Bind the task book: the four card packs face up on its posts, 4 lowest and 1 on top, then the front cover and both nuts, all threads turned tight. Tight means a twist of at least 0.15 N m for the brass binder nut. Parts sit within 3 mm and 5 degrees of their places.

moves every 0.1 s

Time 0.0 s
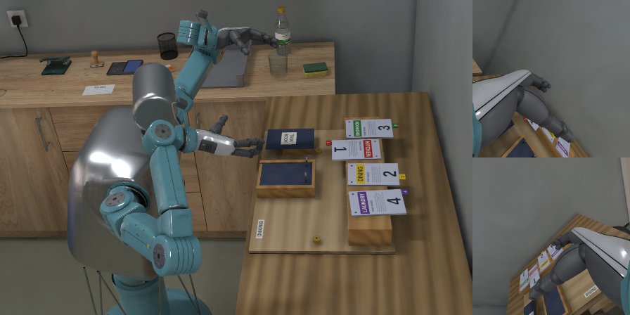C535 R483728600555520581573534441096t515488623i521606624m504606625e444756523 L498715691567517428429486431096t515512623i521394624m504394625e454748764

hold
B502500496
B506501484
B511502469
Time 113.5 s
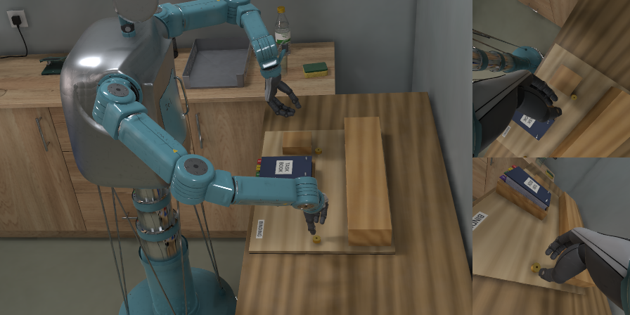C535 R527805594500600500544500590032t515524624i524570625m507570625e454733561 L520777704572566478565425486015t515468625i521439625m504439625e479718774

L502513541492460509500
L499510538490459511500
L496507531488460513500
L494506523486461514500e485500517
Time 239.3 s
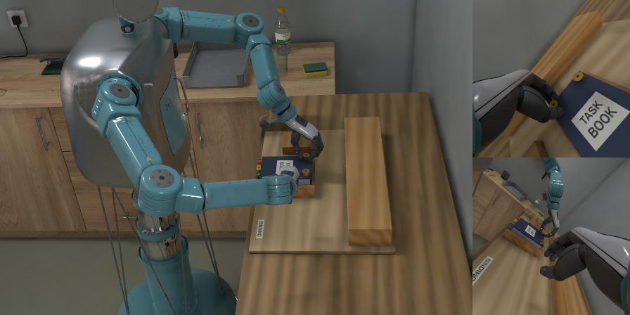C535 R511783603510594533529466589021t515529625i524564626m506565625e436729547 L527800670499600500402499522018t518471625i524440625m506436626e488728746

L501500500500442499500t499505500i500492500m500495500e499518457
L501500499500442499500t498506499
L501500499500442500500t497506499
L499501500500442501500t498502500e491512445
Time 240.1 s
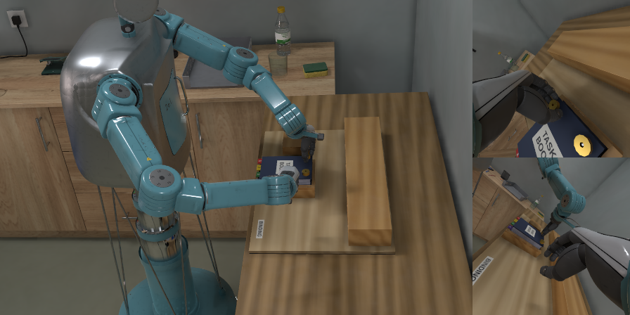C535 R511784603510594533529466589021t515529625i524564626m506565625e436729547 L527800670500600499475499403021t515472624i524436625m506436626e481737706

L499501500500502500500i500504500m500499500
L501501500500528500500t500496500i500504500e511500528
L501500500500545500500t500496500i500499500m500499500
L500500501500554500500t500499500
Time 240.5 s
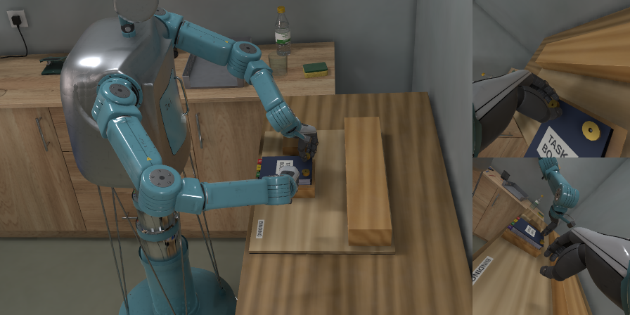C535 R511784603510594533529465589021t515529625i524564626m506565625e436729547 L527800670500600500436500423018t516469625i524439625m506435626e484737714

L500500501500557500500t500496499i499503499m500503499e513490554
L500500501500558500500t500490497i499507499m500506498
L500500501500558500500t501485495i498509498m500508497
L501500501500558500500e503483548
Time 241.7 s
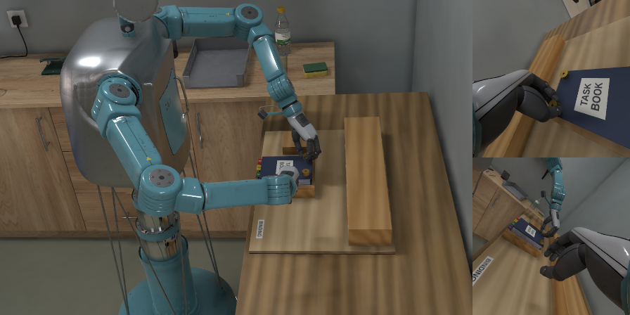C535 R511784603510594533529465589021t515529625i524564626m506565625e436729547 L526801670500600500431500572012t518467624i524442625m506438625e488722751

hold
L500500500500500500500
hold
L501500500t497487496i499505498
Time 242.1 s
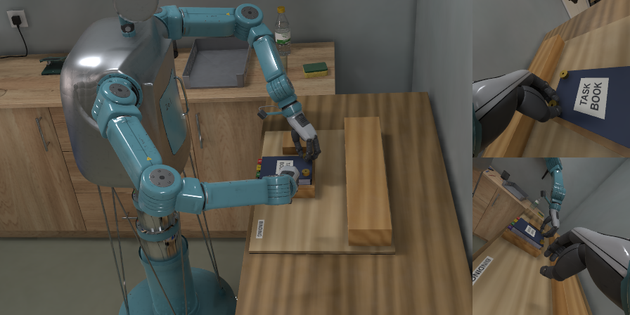C535 R511784603510594533529465589021t515529625i524564626m506565625e436729547 L526801670500600500431500572012t517466624i524442625m506437625e488722751

hold
L502500500500499500500t498491497i499503499m500505498
L503500500500494500500t500497499i500501500m500502499
L504500501500486500500t501500500i500499500m500499500
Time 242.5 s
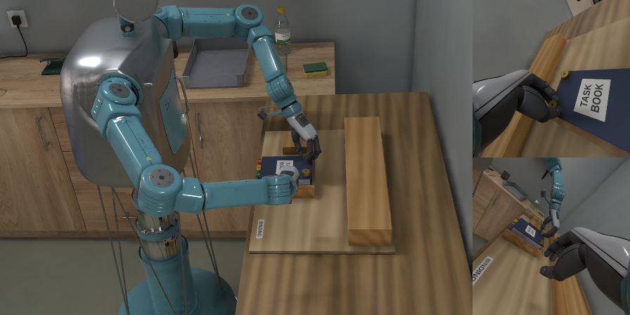C535 R511783603510594533529465589021t515529625i524564626m506565625e436729547 L526801670500600500427500568014t517468624i524442625m507437625e488723751

L504500501500468500500t501501500i500498500m500498500
L503500501500451500500t500501500i500497500m500497500e499520480
L502500500500443499500t500501499i500498500m500497500
L501499499500442499500t499504499i500492500m500494500e500517458
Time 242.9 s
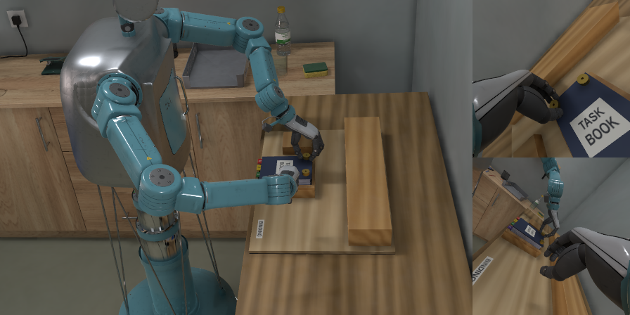C535 R511783603510594533529466589021t515529625i524564626m506565625e436729547 L527801670500600500400500507021t517472624i525439625m507434625e487730744

L501500499500442500500t499505499i499491500m500497500
L500500499500442500500i499493500
L499500500501442500500t499502500e492513446
L499500500501443500500t499497501i500504500m500503500
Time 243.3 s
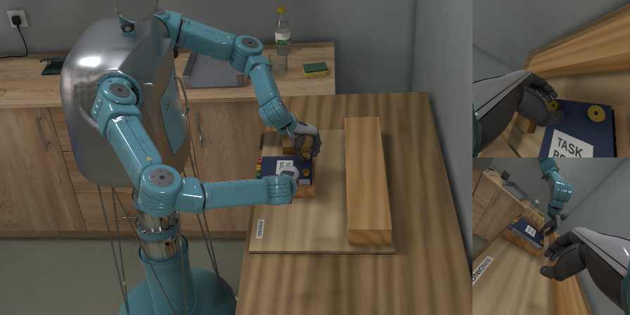C535 R511784603510594533529466589021t515529625i524564626m506565625e436729547 L527800670500600499428499431030t516476624i524431625m507431625e486737724

L500500499501447500500m500505500
L499500499501451500500i500505500e484496447
L498500500501469500500t500495500i500505500m500505500
L499499500500493500500t500495500i500505500m500501500e500493493
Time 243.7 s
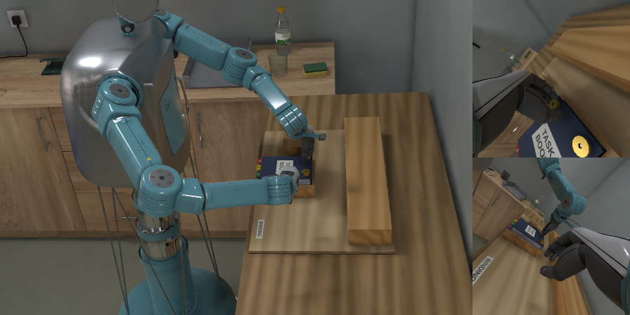C535 R511784603510594533529466589021t515529625i524564626m506565625e436729547 L527800670500600500475500403022t515472625i524436625m507435626e481737704

L501500500500520500500t500495500i500505500
L501500500500541500500t500495500i500499500
L500501500500553500500t500499500i500501500m500502500
L499501501500557500500t500494498i499503499m500505499
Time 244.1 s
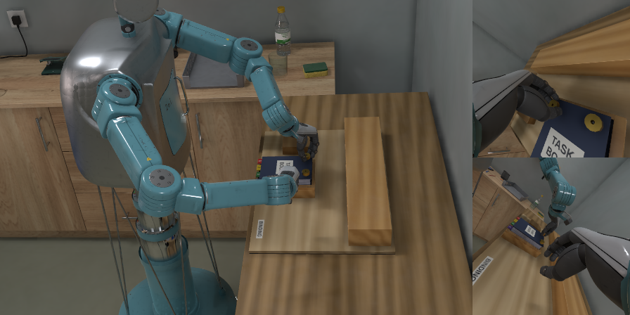C535 R511784603510594533529465589021t515529625i524564626m506565625e436729547 L527801670500600500426500433017t516468625i524438626m507436626e485736718

L500500502500557500500t500488496i499507498m499507497
L500500501500557500500t500484494i499508497m499508496e507485552
L501500501500558500500
L501500502500558500500t499484495m500507497e501481546
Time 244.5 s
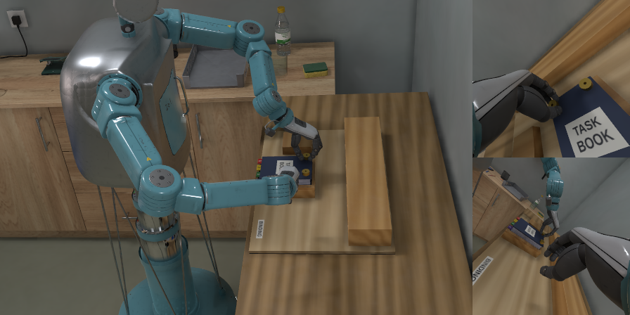C535 R511783603510594533529465589021t515529625i524564626m506565625e436729547 L526801670500600500400500510012t517467624i524442624m506437625e488731739

L502499502500557500500t498485495i499505499
L502500502500556501500e501476526
L503499501499541500500t499493498i499502500m500504499
L504498501499514499500t501500500i500500499m500501500
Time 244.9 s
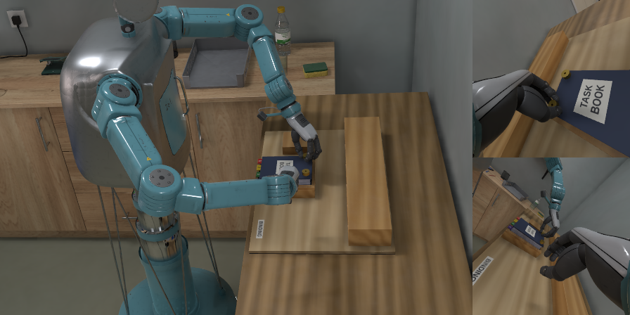C535 R511784603510594533529465589021t515529625i524564626m506565625e436729547 L526801670500600500426499567013t517467624i524442625m506437625e488723750

L504499501500486500500t500501500i500499500m500499500
L504500501500461500500t500501500i500498500m500498500e499517488
L503500501500447500500t500501500i500498500m500497500e500520475
L502499500500442499500t500502500i500498500m500497500
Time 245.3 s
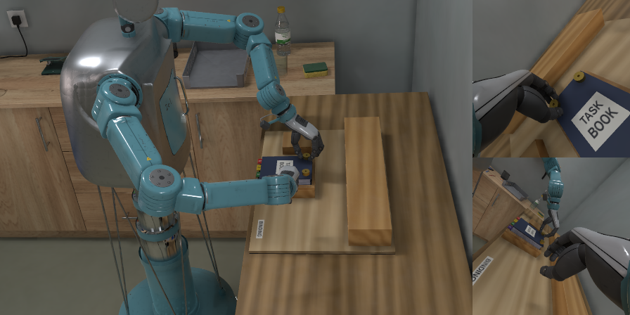C535 R511783603510594533529466589021t515529625i524564626m506565625e436729547 L527801670499600500402499520019t517471625i524439625m506435625e488728746

L501499499500442499500t499504500i500493500m500496500e499518456
L501500499500442499500t498505499i500491500
L501500499500442500500t498505499i500494500
L499501499500442500500t499502500e489512445
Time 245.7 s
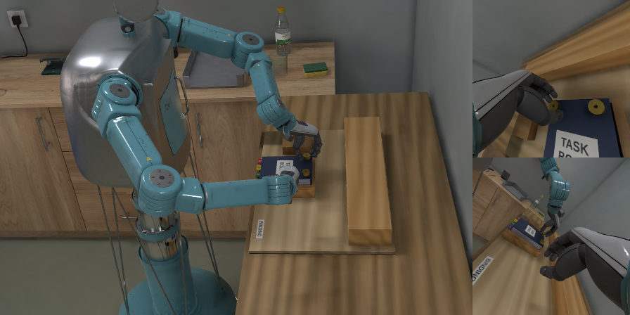C535 R511784603510594533529466589021t515529625i524564626m506565625e436729547 L527800670500600499414500449029t516475624i524432625m506432625e487736727

L499500499501444500500t499495500i500503500m500505500
L500500499501448500500t500495500
L499501500500457501500t500495500i500504500
L498501501500479500500t500496500i500504500m501505500
